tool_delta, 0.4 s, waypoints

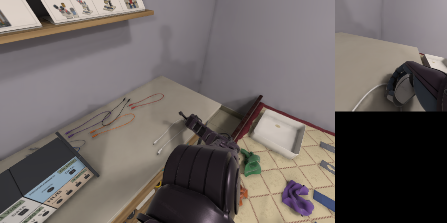R 125 690 613, -39 84 38, 72 1 70, 0, tips 15 32 90, 17 41 91, 6 36 57, -8 35 51, -18 34 46. Base. Head -65 44. Camera 1489, 0 70 71, 100 0 0

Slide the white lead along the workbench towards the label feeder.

R500508501499499501500t500504498i500499499m500500499r500500499l500499500 B500500500
